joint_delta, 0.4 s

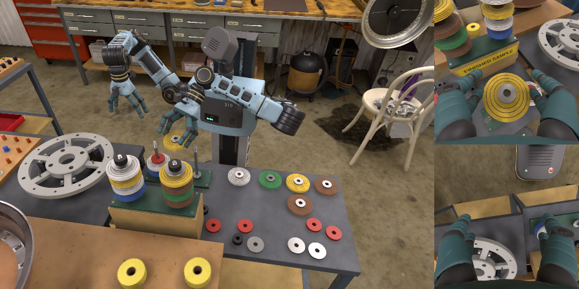R joints 13 137 16 108 -36 99 114, 329 -316 984, 0 0 -100, 0 100 0, 112, tips 19 -66 131, 19 66 131, -19 66 131, -19 -66 131. L joints 117 16 -72 103 -105 90 -22, 459 -64 1015, 71 -27 -65, -36 -93 0, 78, tips 19 47 131, 19 -47 131, -19 -48 131, -19 48 131. Torso joints 440. Base. Camera 1088 273 1610, -71 -21 -67, -29 96 1

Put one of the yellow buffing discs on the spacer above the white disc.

R499500501500501500500500 L535309454348461514589501t500500500i500500501m500506501r500493501 B500500500
